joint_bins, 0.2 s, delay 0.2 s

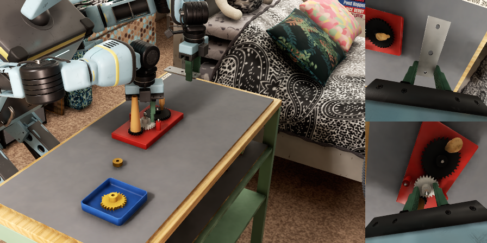R joints 137 8 -95 84 -78 88 -51, 518 24 855, 0 0 -100, 80 60 0, 34. L joints 146 42 -98 91 -75 96 -132, 561 247 921, -1 0 -100, 1 100 0, 39. Torso joints 267. Base. Camera 1229 -1043 1592, -41 76 -50, 87 49 2

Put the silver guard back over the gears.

137 127 136 122 136 139 122 80 128 128 128 128 128 128 128 68 128 128 128 128
